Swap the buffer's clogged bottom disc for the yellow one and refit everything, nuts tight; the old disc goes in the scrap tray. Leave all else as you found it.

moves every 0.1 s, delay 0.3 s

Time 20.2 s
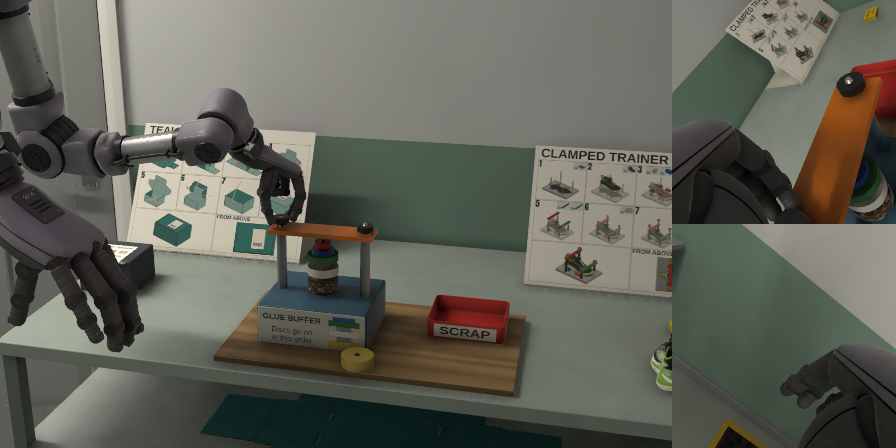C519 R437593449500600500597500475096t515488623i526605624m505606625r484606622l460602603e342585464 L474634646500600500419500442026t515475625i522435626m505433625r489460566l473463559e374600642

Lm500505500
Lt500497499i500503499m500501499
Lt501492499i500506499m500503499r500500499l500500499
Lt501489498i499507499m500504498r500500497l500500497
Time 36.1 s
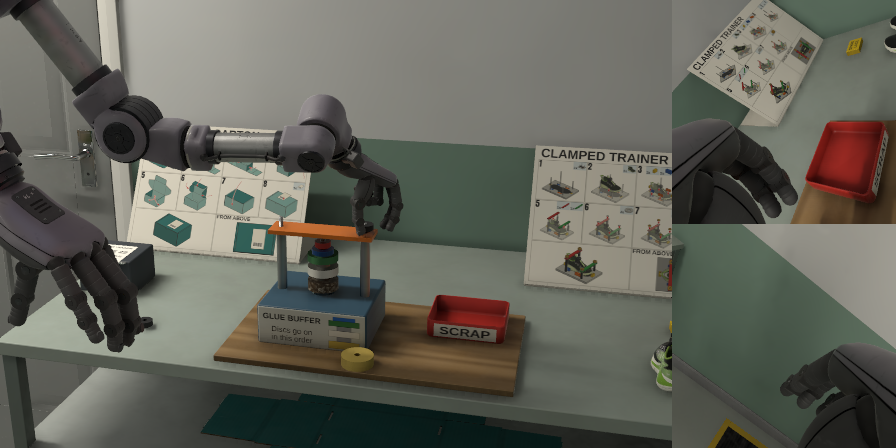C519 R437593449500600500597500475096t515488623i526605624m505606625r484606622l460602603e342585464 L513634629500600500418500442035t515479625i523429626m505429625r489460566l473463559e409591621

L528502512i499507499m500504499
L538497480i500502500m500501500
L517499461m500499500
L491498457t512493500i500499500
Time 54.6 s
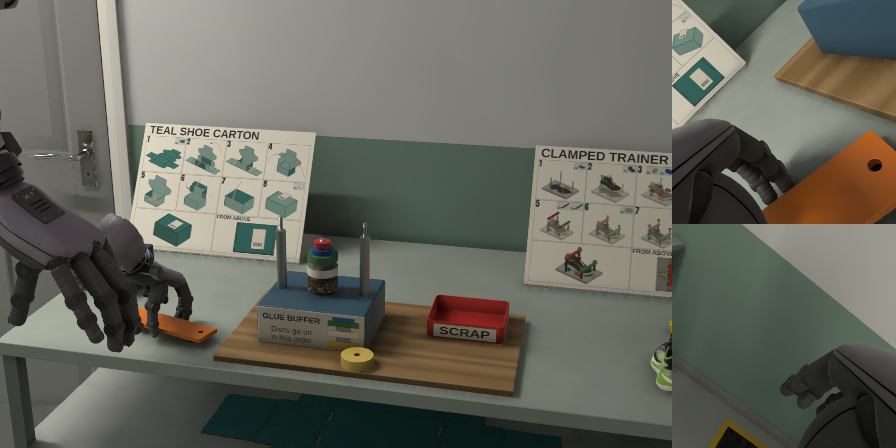C519 R437593449500600500597500475096t515488623i526605624m505606625r484606622l460602603e342585464 L421685643500600500449500414060t515492624i524416625m505416625r488459560l472460554e337597629

L503462500500510499500r500500502l500501502
L506451501500518500500
L514441500500524500500l500501501
L521439500500527500500
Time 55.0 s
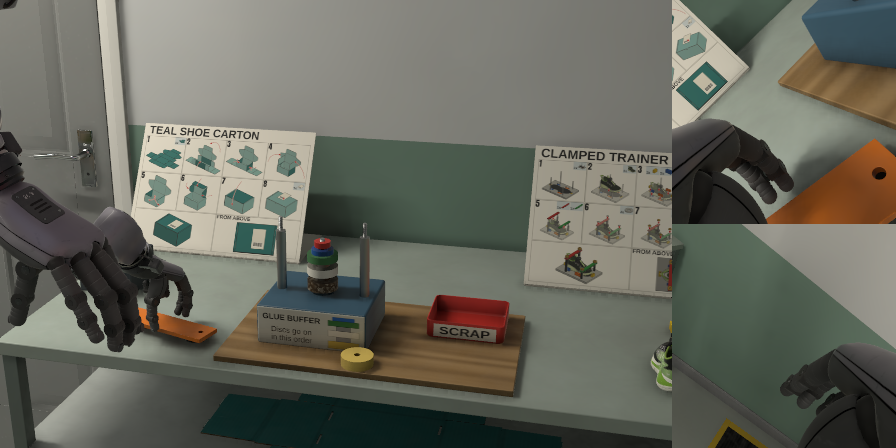C519 R437593449500600500597500475096t515488623i526605624m505606625r484606622l460602603e342585464 L421679643500600500446500416060t515491624i524416625m505416625r489460565l473462558e332595630

L530439499500528500500
L537441499500529500500
L543446498500529500500
L547451498500528500500
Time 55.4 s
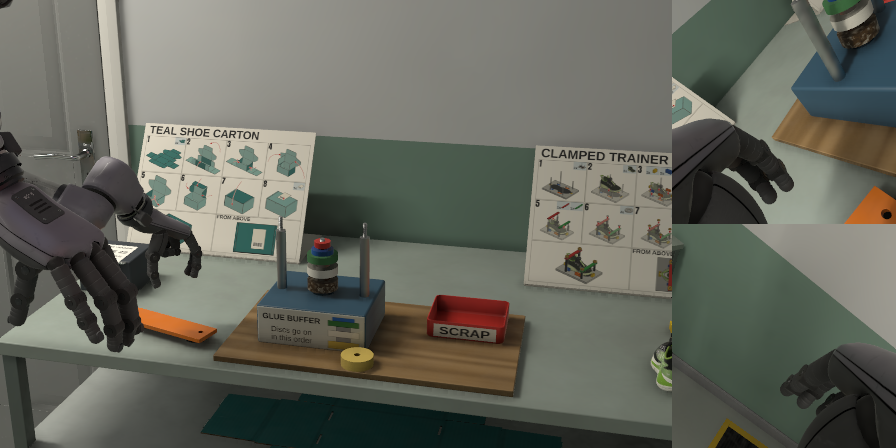C519 R437593449500600500597500475096t515488623i526605624m505606625r484606622l460602603e342585464 L427655643500600500421500439060t515491624i524416625m505416625r489460566l473463560e328592638

L552456498500528500500
L556461498500528500500
L559468498500528500500
L563476498500528500500
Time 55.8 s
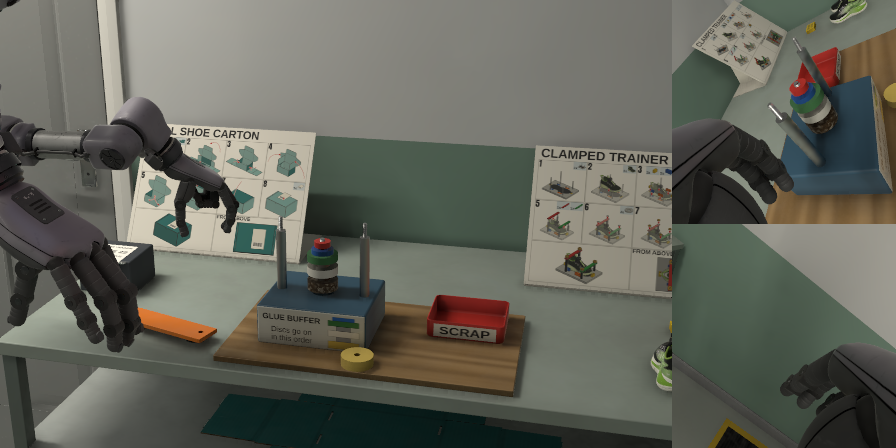C519 R437593449500600500597500475096t515488623i526605624m505606625r484606622l460602603e342585464 L448631642500600500402500480060t515491624i524416625m505416625r489460566l473463560e346593658

L566488498499528500500
L566502497499528500500
L555522498499526500500
L541539497499524500500
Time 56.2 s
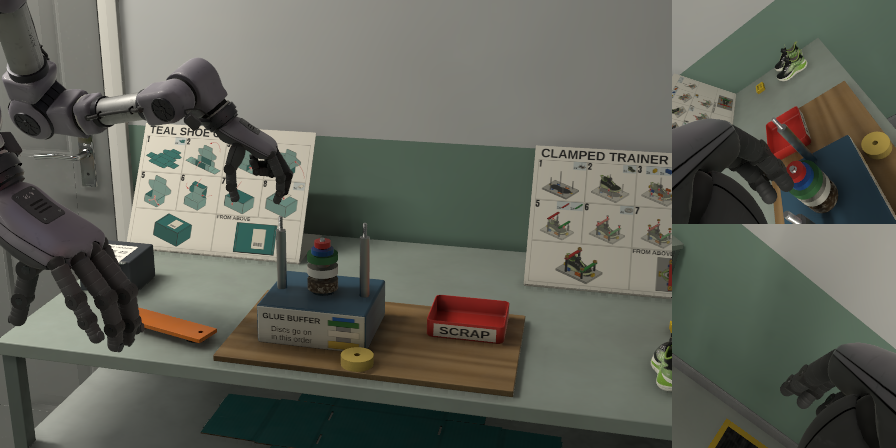C519 R437593449500600500597500475096t515488623i526605624m505606625r484606622l460602603e342585464 L470621642500600501401500516060t515491624i524416625m505416625r489460566l473463560e374588672

L525547498500521499500
L511544498500515499500
L501537499
L499525500500502500500
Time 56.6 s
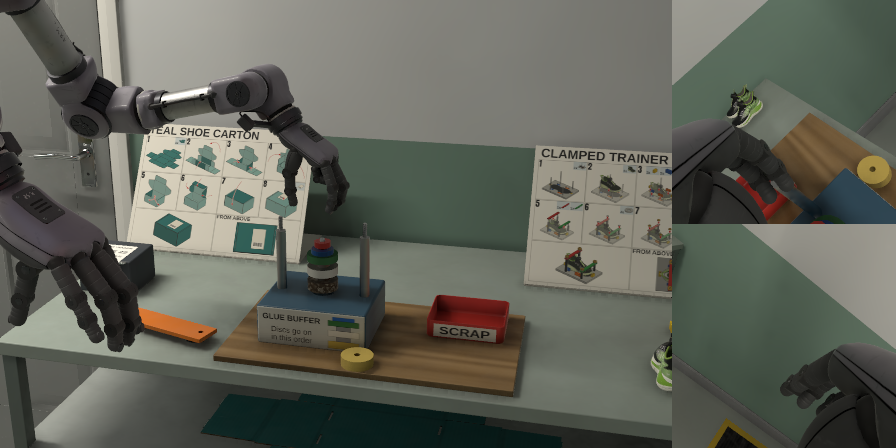C519 R437593449500600500597500475096t515488623i526605624m505606625r484606622l460602603e342585464 L491631641499600500414499551060t515491624i524416625m505416625r489460566l473463560e393589663

L499512500
L499504500
hold
hold
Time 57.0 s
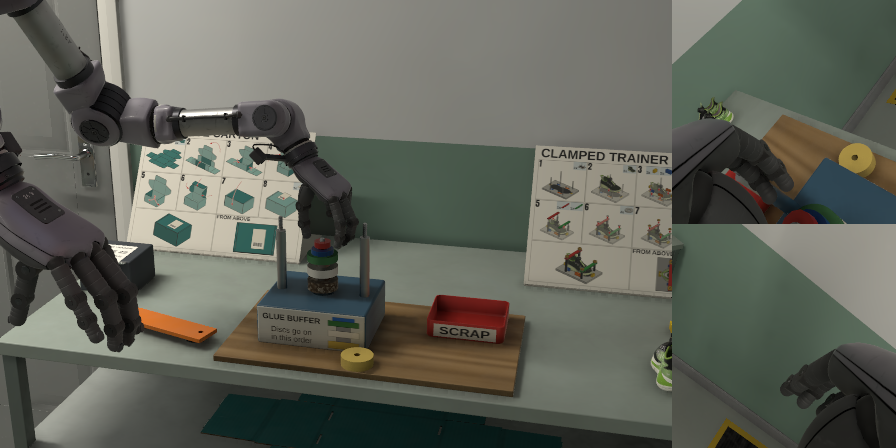C519 R437593449500600500597500475096t515488623i526605624m505606625r484606622l460602603e342585464 L493644641500600500419500559060t515491624i524416625m505416625r489460566l473463560e394591659

Lt500498500i500502500m500502500
Lt500495500i500505500m500505500
Lt500495500
Lt500495500i500505500m500505500
Lt500496500i500505500m500505500
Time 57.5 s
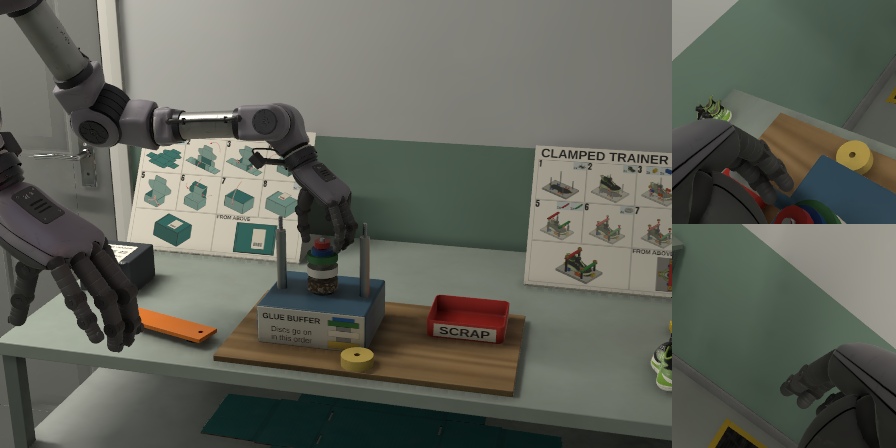C519 R437593449500600500597500475096t515488623i526605624m505606625r484606622l460602603e342585464 L493644641500600500419500559059t515490624i524417625m505417625r489460566l473463560e394591659

Lt500496500i500505500m500505500
Lt500496500i500505500m500505500
Lt500496500i500505500m500505500
Lt500496500i500505500m500505500
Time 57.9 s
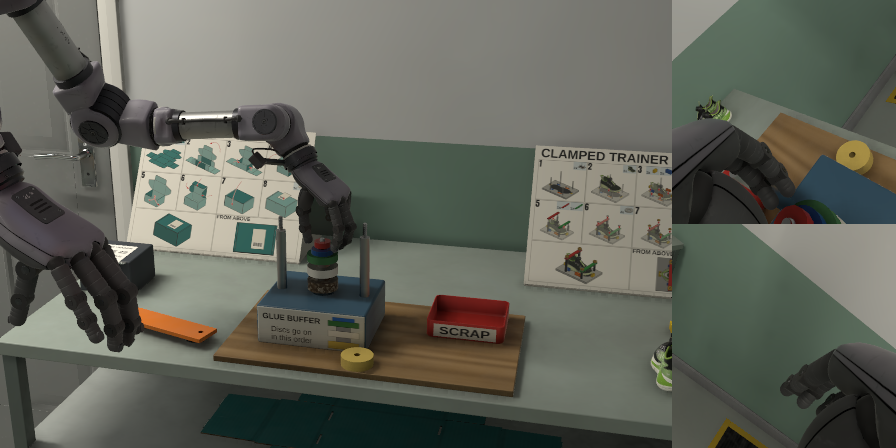C519 R437593449500600500597500475096t515488623i526605624m505606625r484606622l460602603e342585464 L493644641500600500419500559046t515484624i523423625m505423625r489460566l473463560e394591659

Lt500496500i500505500m500505500
Lt500496500i500505500m500505500
Lt500496500i500505500m500505500
Lt500496500i500505500m500505500
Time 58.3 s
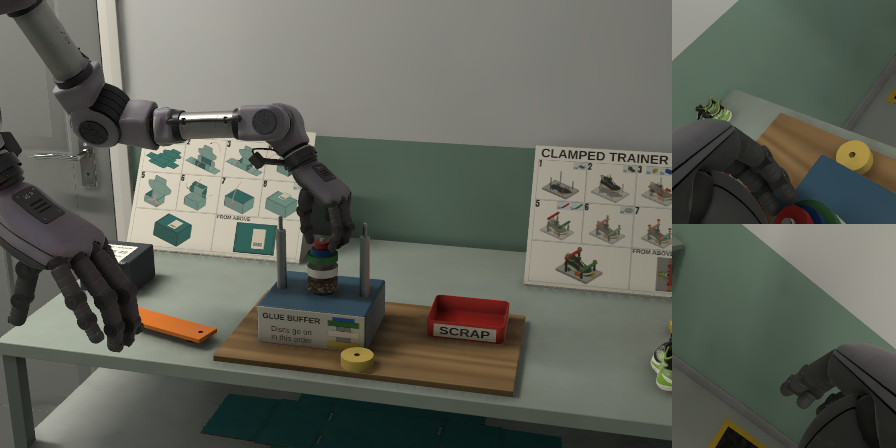C519 R437593449500600500597500475096t515488623i526605624m505606625r484606622l460602603e342585464 L493644641500600500419500559036t515480624i523429625m505429625r489460566l473463560e394591659

Lt500495500i500505500m500505500
Lt500495500i500499500m500505500
Lt500495500i500499500m500505500
Lt500493499i500505499m500503499r500500499
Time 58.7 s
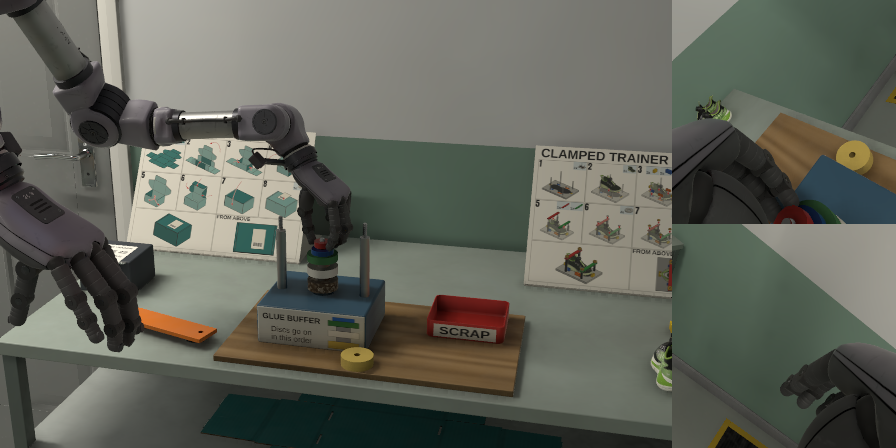C519 R437593449500600500597500475096t515488623i526605624m505606625r484606622l460602603e342585464 L493644641500600500419500559025t515475624i522434626m505436625r489460566l473463560e394591659

Lt501483495i499512497m500508496r500500497l500500498
L500501500500495500500t501483494
L500501500500475500500t502480493i499511496m500509495r500500497l500500497
L500501500500454500500t502479493i499512497m500509496r500500497
L500500499500443500500t503477492i499513496m500510496l500500498
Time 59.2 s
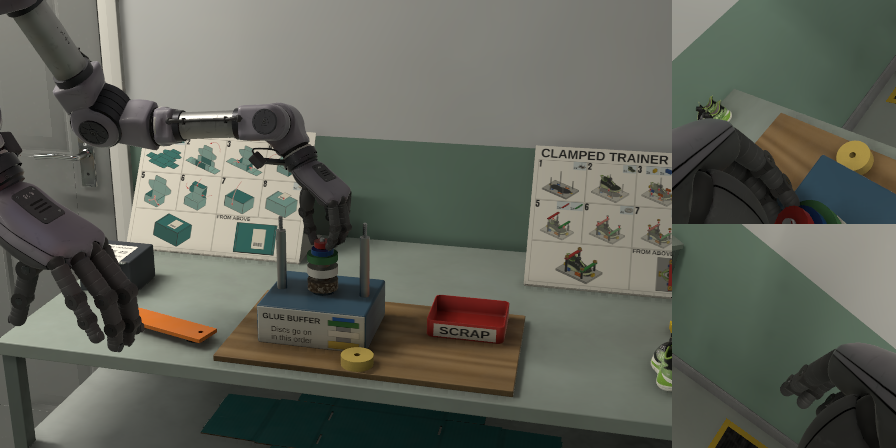C519 R437593449500600500597500475096t515488623i526605624m505606625r484606622l460602603e342585464 L493644641500600500419500559021t515472625i522435626m505438625r489460564l473463559e393591658

L500500499500441500500t505474491i499514496m500511495r500500497l500500498
L501500499501442500500t505472489i499515495m500512494r500500497l500500498
L501500499501446499500t506471489i499516495m500513494l500500498
L501500499501466499500m500512495r500499497l500499498
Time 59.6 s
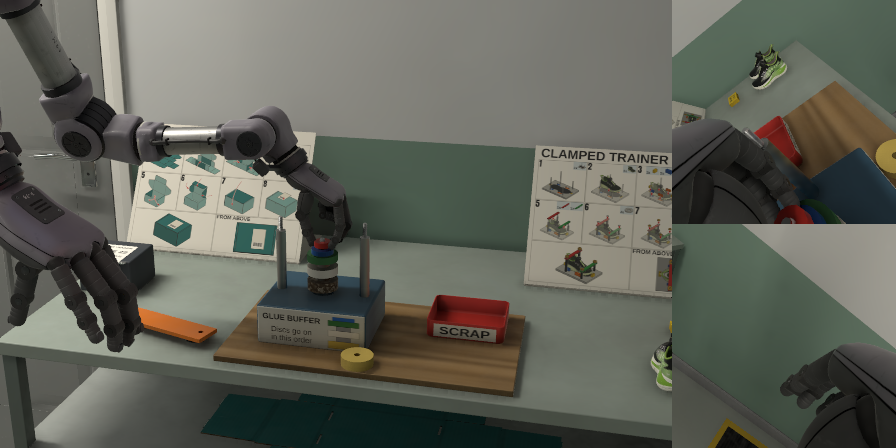C519 R437593449500600500597500475096t515488623i526605624m505606625r484606622l460602603e342585464 L492644641499600499401499489020t513472624i522436625m505439625r489460561l473463556e387598645

Li499515495l500499498
L501500499501498500500
Lr500499499l500499498
hold
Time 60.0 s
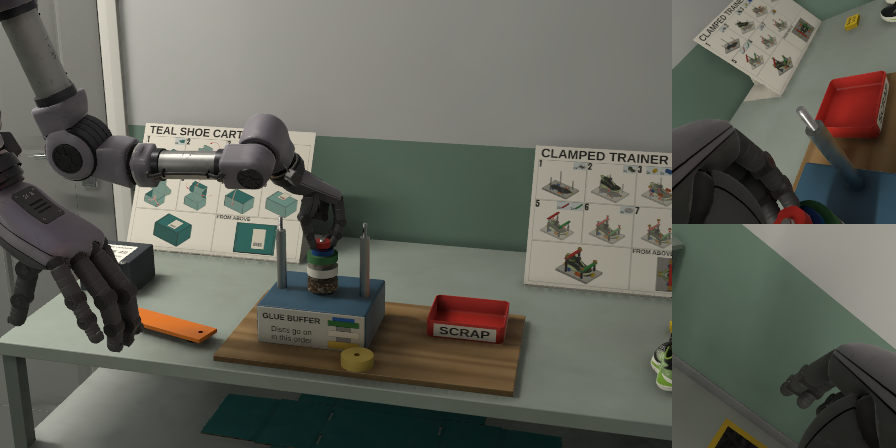C519 R437593449500600500597500475096t515488623i526605624m505606625r484606622l460602603e342585464 L492644641501600499418500443019t513472624i522436625m505439624r488460558l473462554e390599633

Lt505479493i499511496m500509496
Lt501494499i500503499m500503499l500500501
Lt500501500i500499500m500499500r500501501l500501501
hold
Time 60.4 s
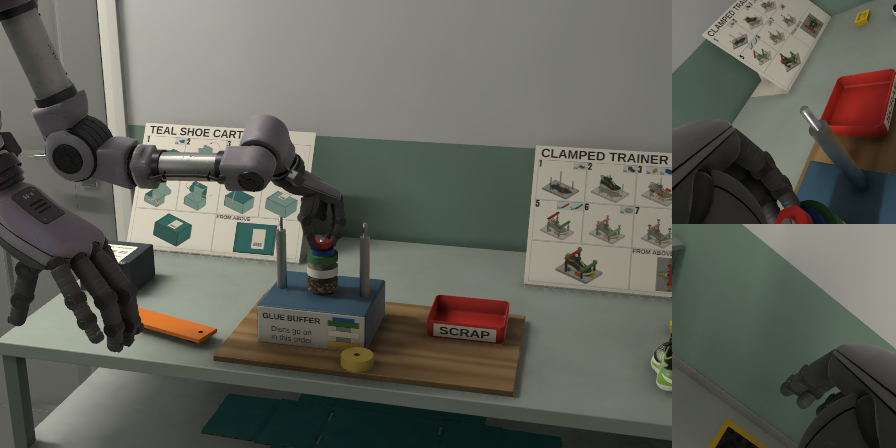C519 R437593449500600500597500475096t515488623i526605624m505606625r484606622l460602603e342585464 L492644641501600500418501442022t513474624i522435625m505438625r488459557l473461552e390599632

L501500499i500499500m500499500
Lt501500500i500499500m500499500
Lt501502500i500496500m500497500
Lt501505500i501494500m500492500r500500503l500500503
Lt502505500i500495500m500491500r500501505l500501505
Lt501502500m500494500r500501506
L497500501m500498500r500500505l500500504
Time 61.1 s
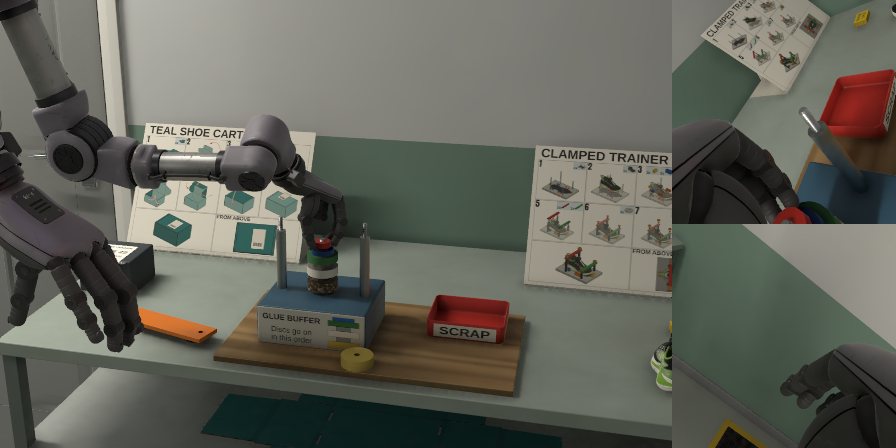C519 R437593449500600500597500475096t515488623i526605624m505606625r484606622l460602603e342585464 L493644641501600500418501442031t514477624i523430625m505432625r488459559l473462554e390599632

L484499504t500498500m500501500r500500504
L477498510l500500502
L496500519500500501500
L522501518i500505499
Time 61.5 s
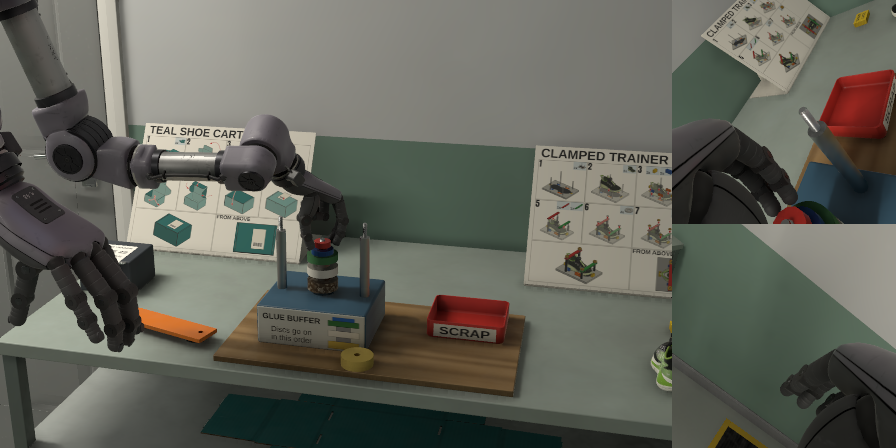C519 R437593449500600500597500475096t515488623i526605624m505606625r484606622l460602603e342585464 L491644641501600500418501442035t515478624i523428626m505428625r489460564l473462558e388599633

L538498495
L530498469i500501500
L503499457t505497500
L482498465t514490500
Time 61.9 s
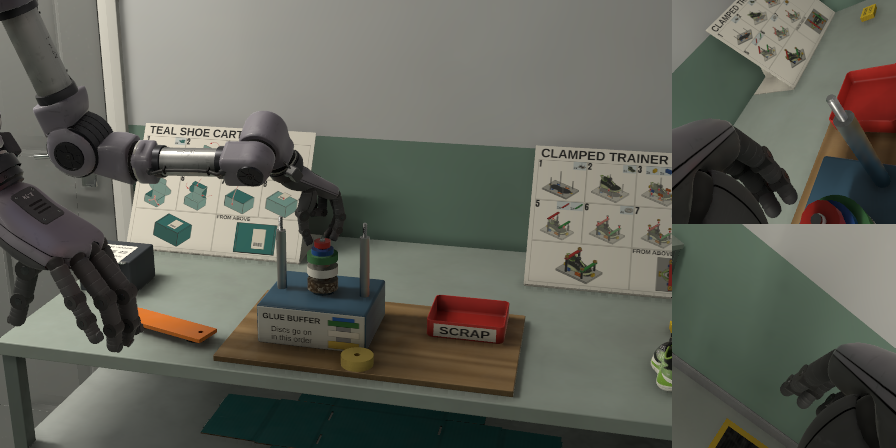C519 R437594450500600500597500475096t515488623i526605624m505606625r484606622l460602603e342585464 L496644645499600501418500442039t505483624i523429625m505429625r489460566l473463559e393598636

L465501503t506493500
L469502533t501498500
L493503543t499500500
L517504529t499501500m500508498
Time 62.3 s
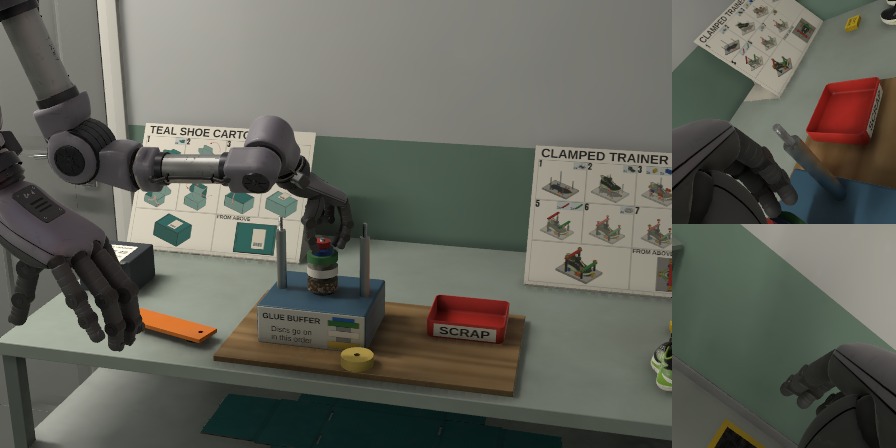C519 R437593448500600500597500475096t515488623i526605624m505606625r484606622l460602603e342585464 L492643635501600500418501443037t516477624i523429625m505421627r489460566l473463559e389600628

L536499495m500502500
L531498468m500500501
L504499457m500499501
L482498467t513488501m500499500
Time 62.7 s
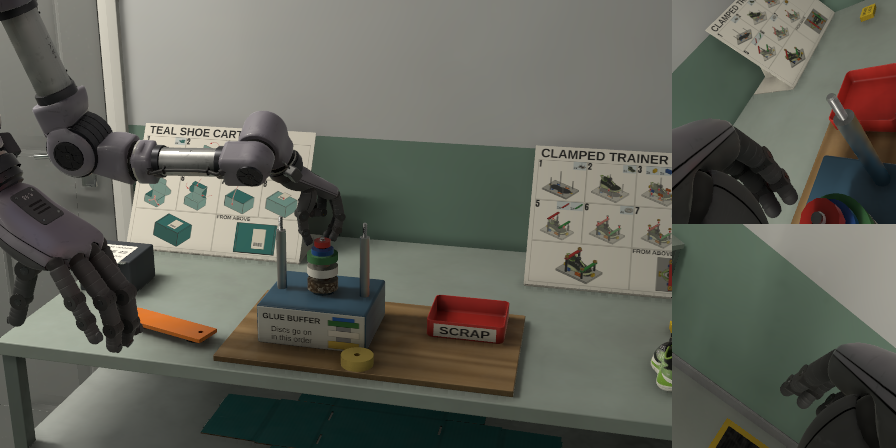C519 R437593449500600500597500475096t515488623i526605624m505606625r484606622l460602603e342585464 L495644647499600501418500442036t510480624i523429625m505430625r489460566l473463559e393598636

L464501504t505494500
L469501533t501498500
L493502543t499500500m500510498
L517503530m500509498
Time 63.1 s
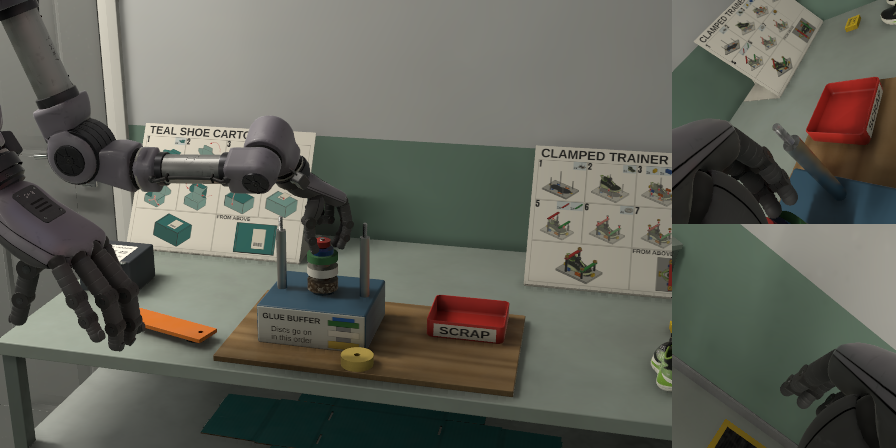C519 R437593449500600500597500475096t515488623i526605624m505606625r484606622l460602603e342585464 L490643637501600500418501443039t517477625i523426626m505419627r489460566l473463559e389600628

L536499495t499501500m500502500
L530498468
L504499457m500499500
L482497468t512488500m500499500
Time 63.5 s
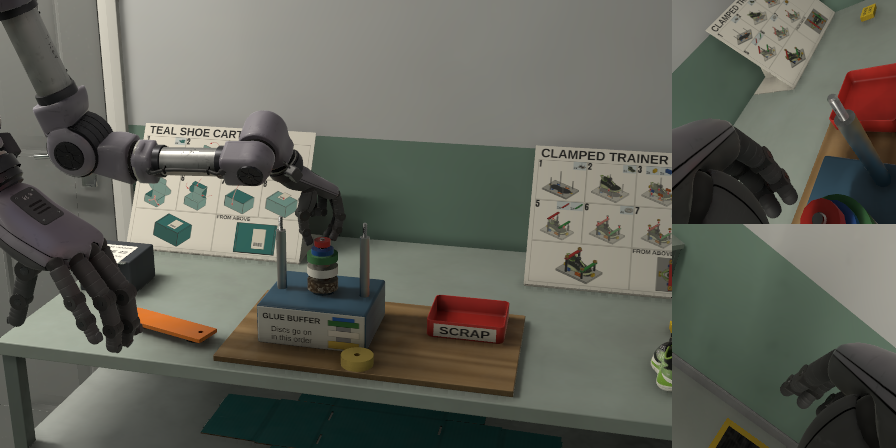C519 R437594450500600500597500475096t515488623i526605624m505606625r484606622l460602603e342585464 L496644645499600501418499442040t506484624i523429625m505430625r489460566l473463559e393598636

L464501505
L469501533t501498500
L493503542t499500500m500510498
L517503529i499508499m500508498
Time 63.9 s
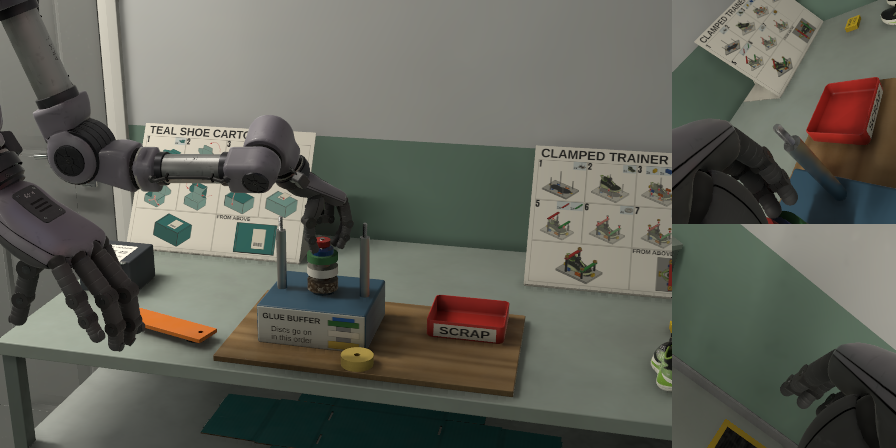C519 R437593449500600500597500475096t515488623i526605624m505606625r484606622l460602603e342585464 L491642635501600500418501443038t516477624i523429625m505420627r489460566l473463559e389600628

L537499496t499501500m500502500
L531498469i500501500
L503499458m500499500
L482498468t512488500i500499500m500499500
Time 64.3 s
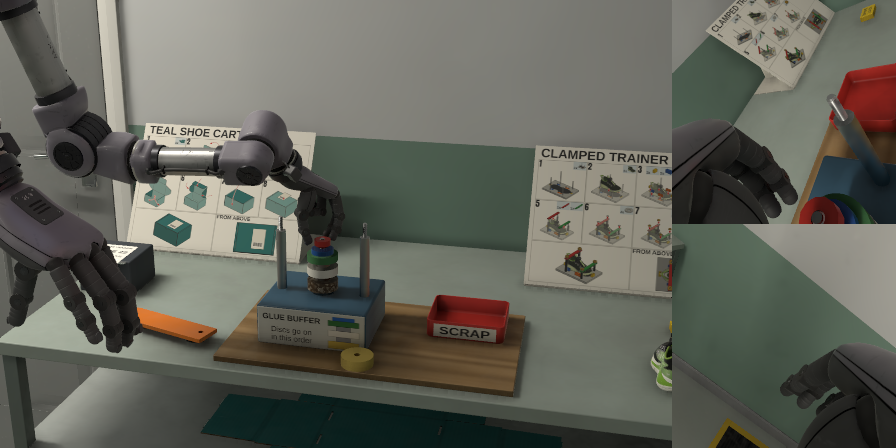C519 R437593449500600500597500475096t515488623i526605624m505606625r484606622l460602603e342585464 L495643646499600501418500442036t509481624i523429625m505430625r489460566l473463559e393598636

L464501504
L469501532t501498500
L493502542t499500500m500509498
L518503530i499508499m500508498
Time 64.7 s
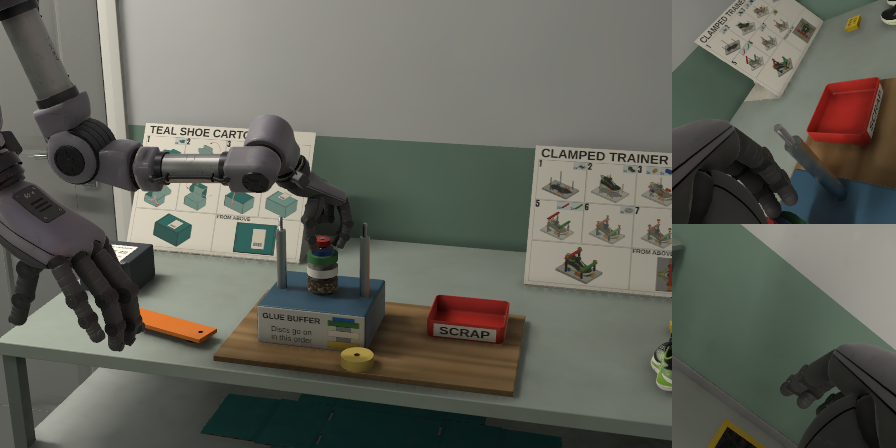C519 R437593449500600500597500475096t515488623i526605624m505606625r484606622l460602603e342585464 L492642635501600500418501443038t516477624i523429625m505420627r489460566l473463559e389600628

L536499496m500502500
L530498468i500501500
L503499456m500499500
L482498467t513489501
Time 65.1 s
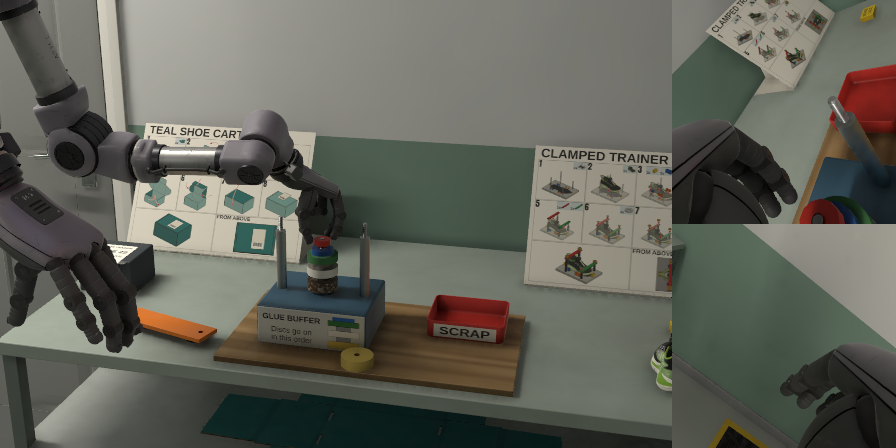C519 R437593449500600500597500475096t515488623i526605624m505606625r484606622l460602603e342585464 L495643647499600501418500442036t510480624i523429625m505430625r489460566l473463559e393598636

L465501505t505494500
L470501533t501499500
L493503542t499500500m500510498
L517503529m500508499
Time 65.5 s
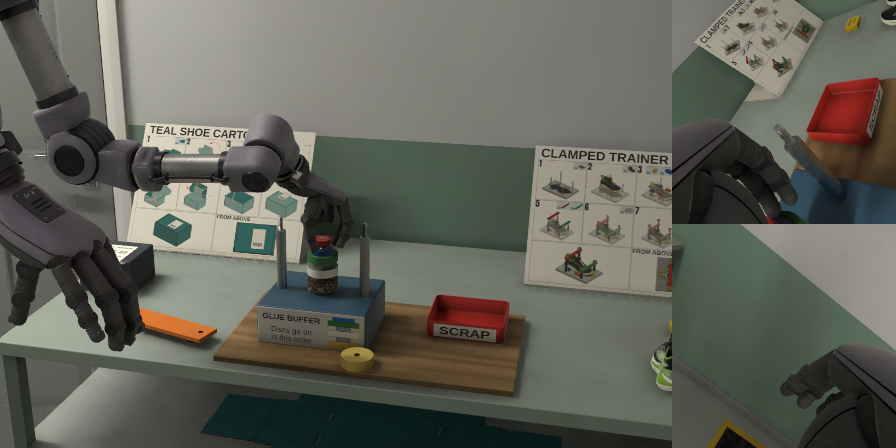C519 R437593449500600500597500475096t515488623i526605624m505606625r484606622l460602603e342585464 L491642635501600500418501443038t516477625i523429625m505420627r489460566l473463559e389600628

L537498496i500504500m500502500
L531497468i500501500
L503499457m500499500
L482498467t513488500m500499500
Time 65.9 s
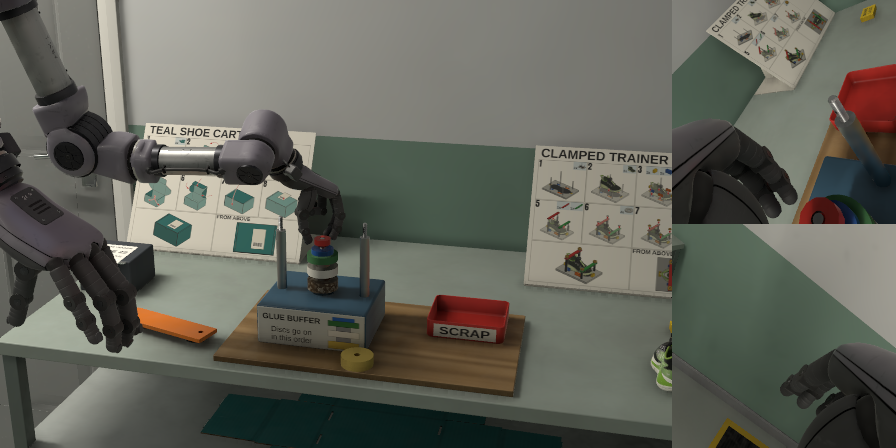C519 R437593449500600500597500475096t515488623i526605624m505606625r484606622l460602603e342585464 L495643647499600501418500442036t510480624i523429625m505430625r489460566l473463559e393598636

L464501505t504495499
L469501533t501499500
L494503541t499501500
L519503527m500506499
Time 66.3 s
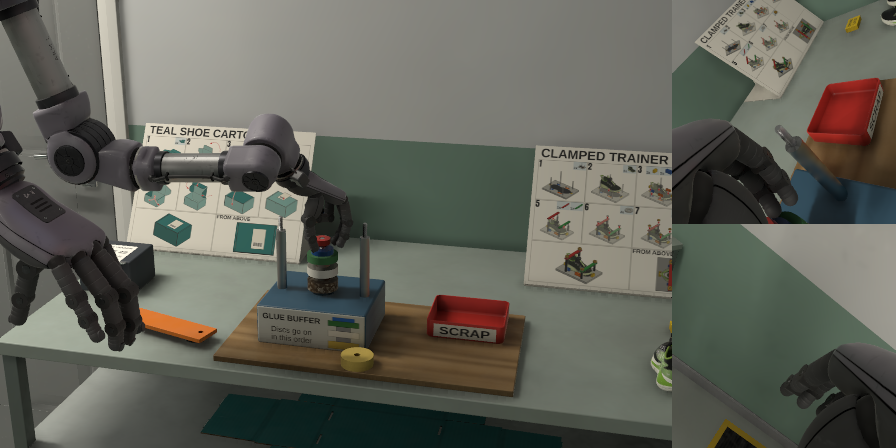C519 R437593449500600500597500475096t515488623i526605624m505606625r484606622l460602603e342585464 L491642635501600500418501443037t516477624i523429625m505420627r489460566l473463559e389600628

L537498495m500501500
L530498469
L503500457t505497500
L483497464t514491501
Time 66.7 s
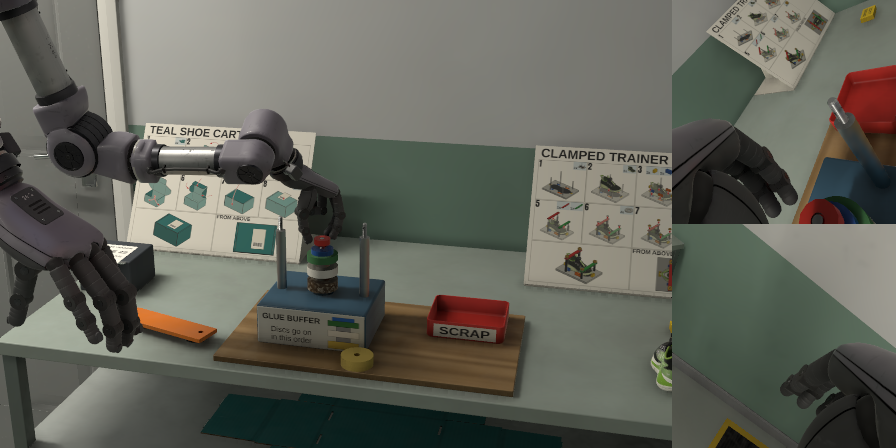C519 R437594450500600500597500475096t515488623i526605624m505606625r484606622l460602603e342585464 L496643645499600501418500442039t506483624i523429625m505429625r489460566l473463559e393598636

L466500503t507493500
L469501533t501498500
L492503545m500509498
L516504532m500510498
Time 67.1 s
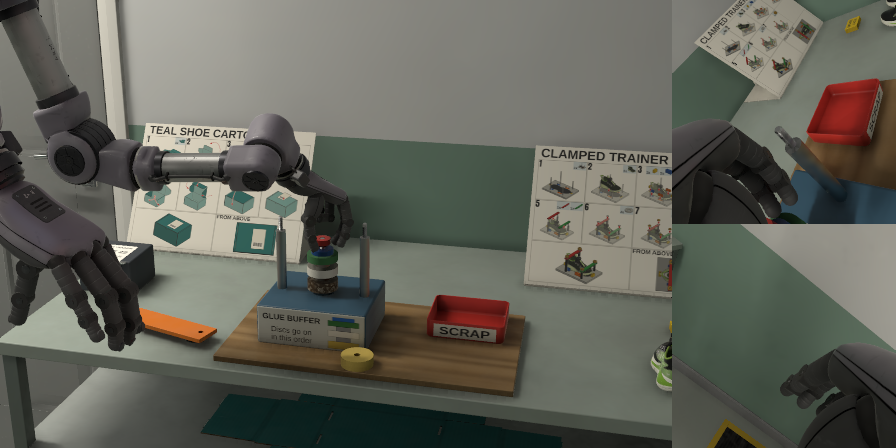C519 R437593448500600500597500475096t515488623i526605624m505606625r484606622l460602603e342585464 L490642637501600500418501443039t516477624i523429626m505418627r489460566l473463559e389600628

L535499497m500502499
L530498468
L503499458m500499500
L482497465t514491501
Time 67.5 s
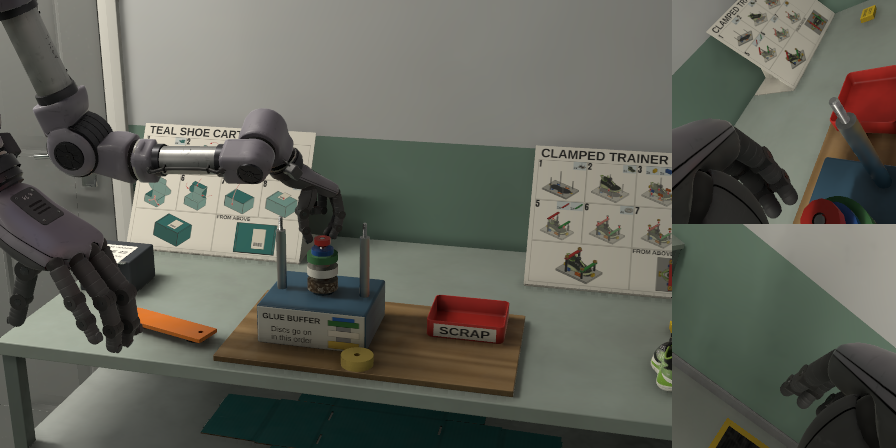C519 R437593449500600500597500475096t515488623i526605624m505606625r484606622l460602603e342585464 L495643646499600501418500442036t510481624i523429625m505430625r489460566l473463559e393598636

L466500502t507493500
L469502533t501498500
L492504546
L512504534t499501500m500510498
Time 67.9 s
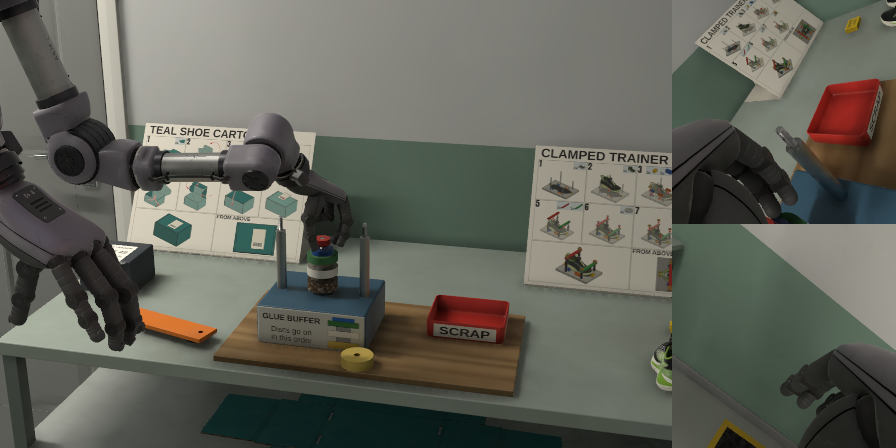C519 R437593448500600500597500475096t515488623i526605624m505606625r484606622l460602603e342585464 L491641636501600500418501443038t516477625i523429625m505418627r489460566l473463559e389600628

L519499500m500502500
L508499477
L498502477m500499500
Lm500499500
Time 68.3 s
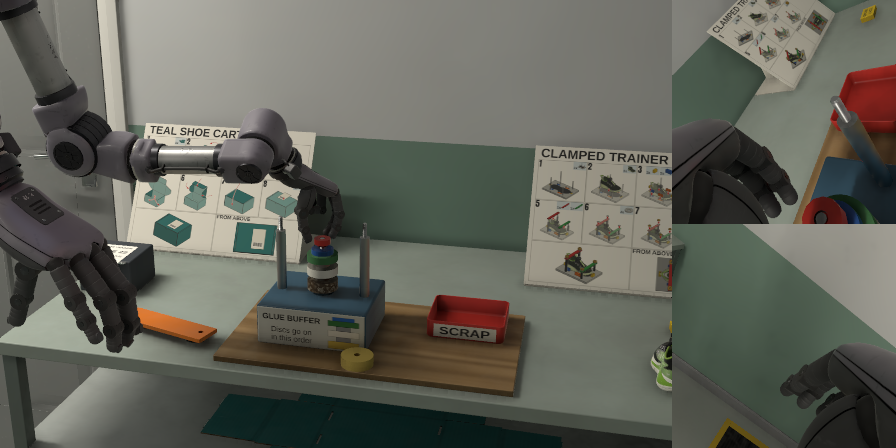C519 R437593449500600500597500475096t515488623i526605624m505606625r484606622l460602603e342585464 L493642647500600500418500442033t514477625i523429625m505430625r489460566l473463559e391598637

hold
hold
hold
Lt500499500
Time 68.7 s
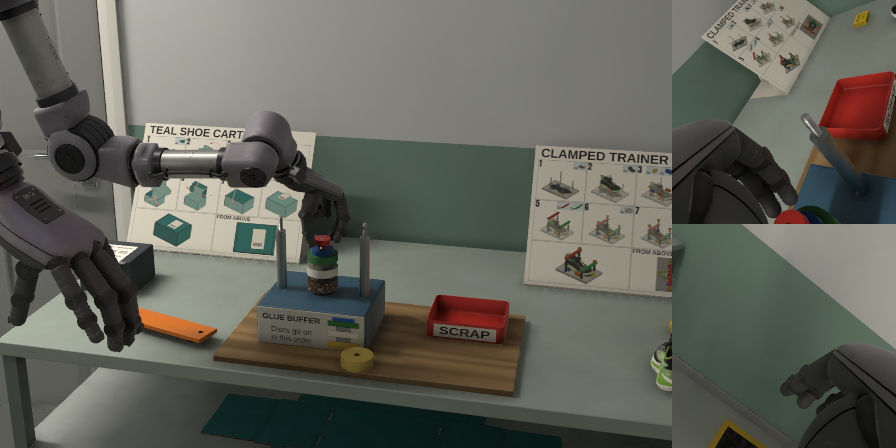C519 R437593449500600500597500475096t515488623i526605624m505606625r484606622l460602603e342585464 L493642641500600500418500442034t515478625i523429625m505429625r489460566l473463559e391599632

Lt500495500i500504500m500503500
Lt500494500i500505500m500505500
Li500505500
Lt500500499i499505500m500505500
Li499505500m500505500
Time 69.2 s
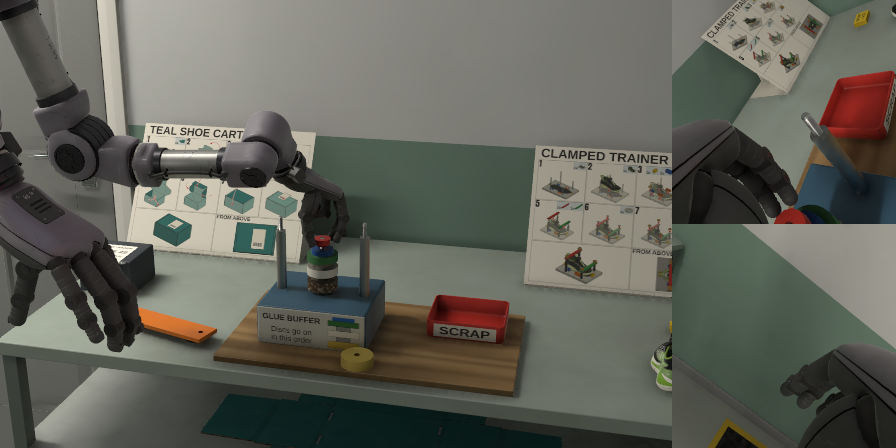C519 R437593449500600500597500475096t515488623i526605624m505606625r484606622l460602603e342585464 L493643641500600500418500442029t515475625i522432625m505431625r489460566l473463559e391599632

Li499506500m500505500
Li500500499m500505500
Lt501495500i500503499m500501500
Lt501489498i500505498m500503498r500499498l500499498
Lt501485497i499508498m500505497r500500497l500500497
